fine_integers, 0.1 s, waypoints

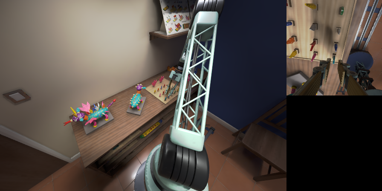R 476 -548 106, -4 43 -90, -100 -4 2, 26. Camera 44 158 832, 56 -45 -70, -63 -78 0
47592,-54760,10576,-20214,19464,4838,2598

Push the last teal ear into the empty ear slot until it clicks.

47436,-54634,9976,-19706,19039,5177,2598
